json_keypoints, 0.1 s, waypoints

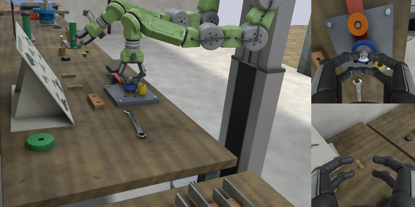R 706 -284 1060, 58 -46 -67, -62 -79 0, 39, tips 19 -27 130, 18 28 130, -18 27 130, -18 -28 130. L 557 22 960, 0 0 -100, -98 21 0, 13, tips 18 15 131, 18 -14 131, -18 -6 129, -18 6 129. Base. Camera 1017 1226 1424, -40 -83 -39, -91 41 7
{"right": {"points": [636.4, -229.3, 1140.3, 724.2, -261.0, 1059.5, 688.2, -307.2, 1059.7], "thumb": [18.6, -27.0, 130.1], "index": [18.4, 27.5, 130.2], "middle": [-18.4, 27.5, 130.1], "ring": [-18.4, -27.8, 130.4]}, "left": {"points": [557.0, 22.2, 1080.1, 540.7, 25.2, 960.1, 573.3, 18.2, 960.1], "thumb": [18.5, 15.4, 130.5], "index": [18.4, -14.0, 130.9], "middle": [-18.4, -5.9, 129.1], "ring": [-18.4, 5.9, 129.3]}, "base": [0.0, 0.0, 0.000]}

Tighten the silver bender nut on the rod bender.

{"right": {"points": [636.7, -228.1, 1140.3, 724.4, -260.5, 1059.5, 688.1, -306.5, 1059.9], "index": [18.4, 27.8, 130.1], "middle": [-18.4, 28.3, 130.1], "ring": [-18.4, -27.6, 130.3]}, "left": {"points": [565.3, 19.0, 1079.4, 557.2, 25.1, 959.4, 572.8, 12.1, 959.4], "thumb": [18.4, 8.4, 126.1], "index": [18.4, -1.8, 124.2], "middle": [-18.4, 3.0, 124.0], "ring": [-18.4, -2.1, 124.0]}, "base": [0.6, 0.4, 0.000]}
